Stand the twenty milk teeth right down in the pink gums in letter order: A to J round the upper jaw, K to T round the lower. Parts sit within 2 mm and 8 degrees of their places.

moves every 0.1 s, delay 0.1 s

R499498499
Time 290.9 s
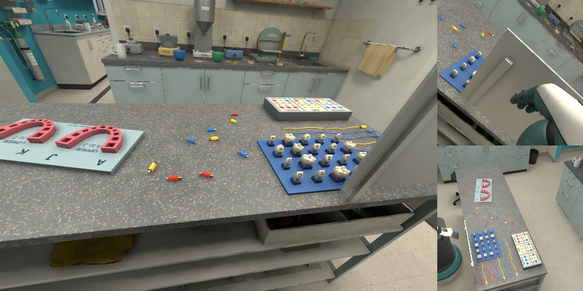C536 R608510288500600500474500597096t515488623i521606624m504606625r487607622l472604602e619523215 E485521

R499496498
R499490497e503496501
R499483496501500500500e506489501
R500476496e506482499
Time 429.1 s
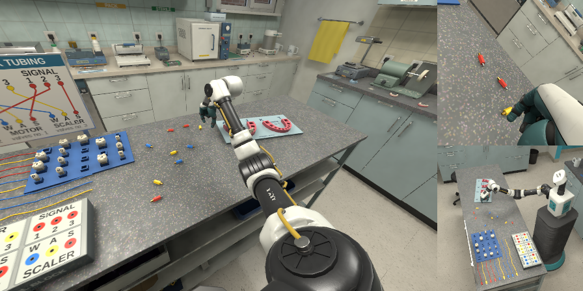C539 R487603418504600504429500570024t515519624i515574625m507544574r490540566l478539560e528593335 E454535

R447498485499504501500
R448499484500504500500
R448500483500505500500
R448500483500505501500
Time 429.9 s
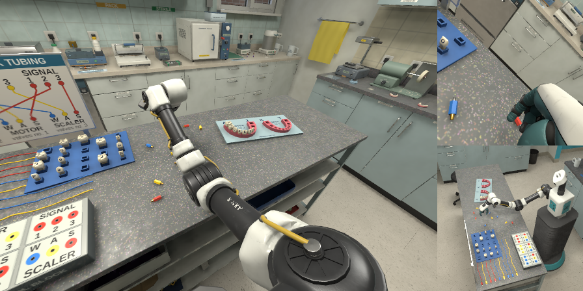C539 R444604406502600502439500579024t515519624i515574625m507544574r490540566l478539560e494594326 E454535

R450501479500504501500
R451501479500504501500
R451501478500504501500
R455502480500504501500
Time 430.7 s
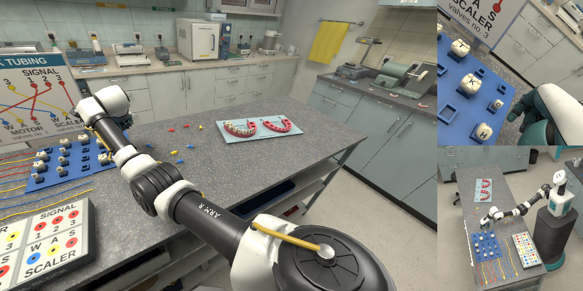C539 R406606390500600500448500586024t515519624i515574625m507544574r490540566l478539560e469581312 E454535

R491501495
R497500497
hold
hold
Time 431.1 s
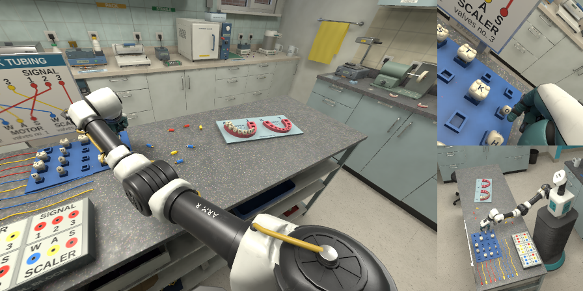C539 R403608389500600500450500586024t515519624i515574625m507544574r490540566l478539560e467579310 E454535

R500498498
R500500498t500505500i500495500
R500510498
R501519499i500495500
R501518499t500504500i500495500
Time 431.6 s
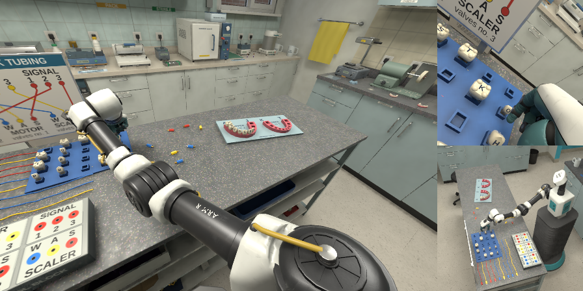C539 R402610389500600500449500586020t515522624i515571626m507544574r490540566l478539560e467580310 E454535

R500510499t500504500i500495500
R500503498i500494500
Rt499504500i500494500
Rt499504500i500494500
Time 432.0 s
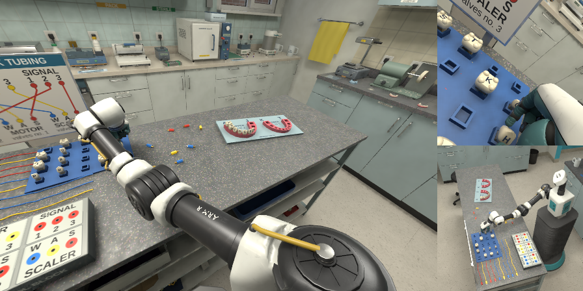C539 R402616389500600500450500586013t516527624i515565626m507544574r490540566l478539560e467582310 E454535

Rt499504500
Rt501505499i501494498l501500499
Rt502511497i502489496m500500497r500500497l501500497
Rt502516495i503484494
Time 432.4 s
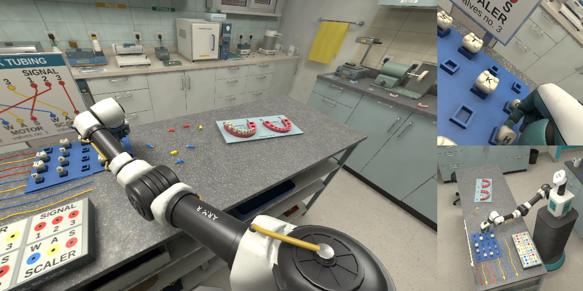C539 R402615389500600500449500586010t515528625i515562626m507544574r490540566l478539560e467582310 E454535

Rm500500497r500500497
R501498499t501517495i502484495m500500497r500500497l501500497
Rm500500497
R501498499m500500497r500500497
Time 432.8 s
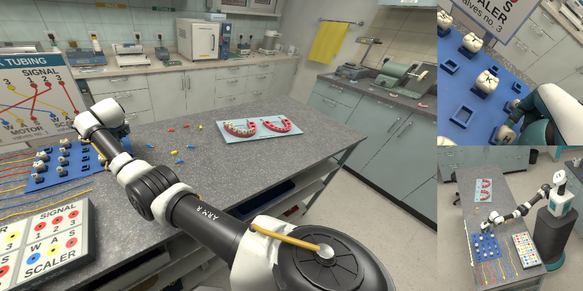C539 R402616389500600500449500586008t515529624i516561625m507544570r490540562l479539556e468582310 E454535

R501498499m500500497r500500497l500500498
hold
Rm500500497r500501497l500501498
R501494498
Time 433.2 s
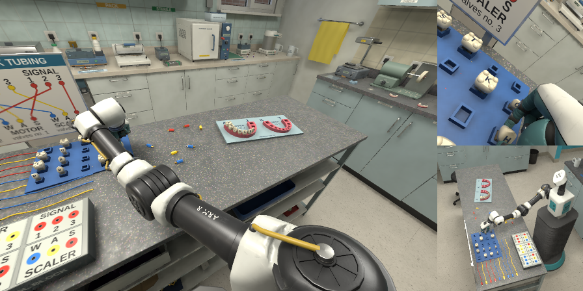C539 R403616389500600500449500586008t515529624i515561626m507544567r490540559l479539553e468582310 E454535

R501488498m500500497l500501499
R501480499
R502472499t502516495m500501498r499501499l500501499
R507470500501499500500
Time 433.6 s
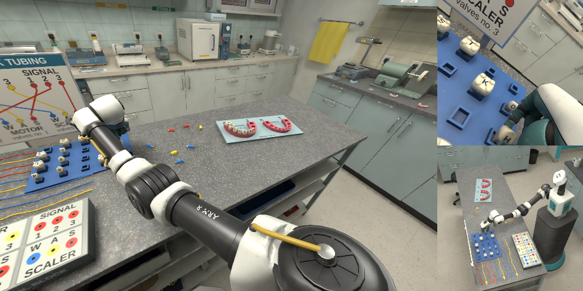C539 R403612389500600500449500586008t515529624i515561626m507544564r491541557l479540552e467580310 E454535

R514475501500498500500
R525480503500496500500i503484494r500502499l500501499
R536486506500494500500
R545492508500493500500
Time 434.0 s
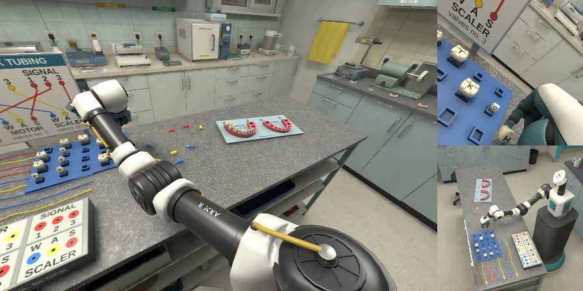C539 R411600391500600500446500584009t515529624i516561626m507545562r490542556l478542551e472584313 E454535

R551494509500492500500
R554495510499491500500
R555496510499491499500
R555497510500491499500
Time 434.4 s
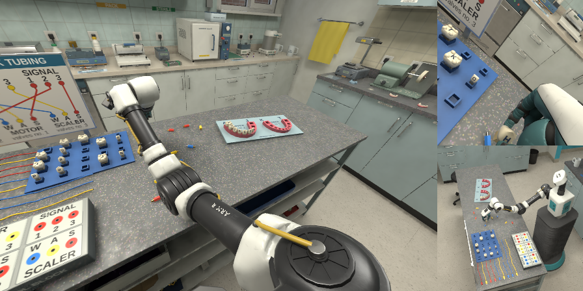C539 R430599395499600500437499578009t515529624i516561625m507545562r490543556l478542551e482592319 E454535

R555497510500491500500
R555497510499491500500
R554497510499491500500
R554498510500492500500
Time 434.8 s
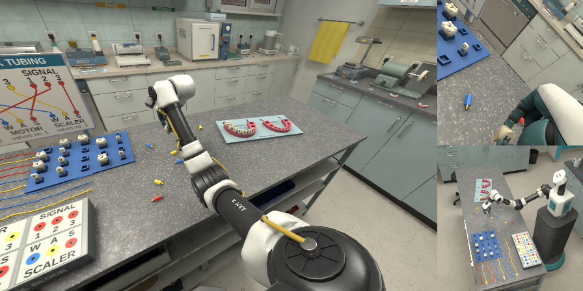C539 R454598400500600501427500569009t515529624i516561625m507545562r490543556l478542551e502597328 E454535

R554498510500492500500
R554498510499491500500
R554498510499491500500
R554499510500492500500
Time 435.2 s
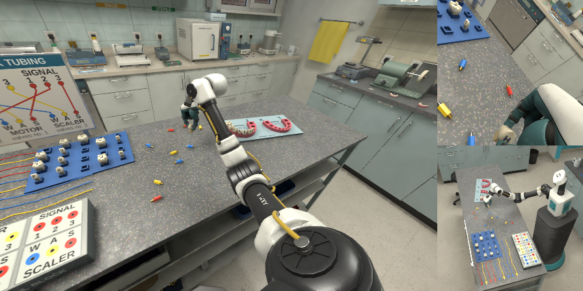C539 R477598405500600500419500558009t515529624i516561625m507545562r490543556l478542551e527595334 E454535

R553500509500492501500
R554500509500491501500
R554500510500491500500
R553501510500492500500
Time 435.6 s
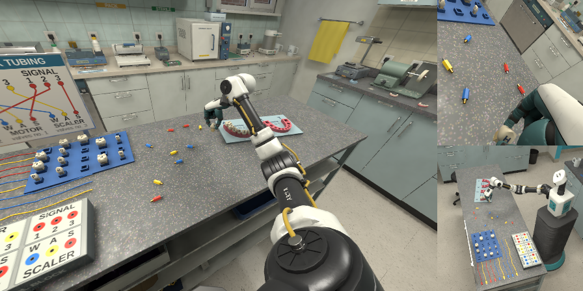C539 R501599410500600500412500547009t515529624i516561625m507545562r490543556l478542551e552587335 E454535

R553501509500492500500
R552501509500492500500
R548501508500492500500
R540500507500494500500
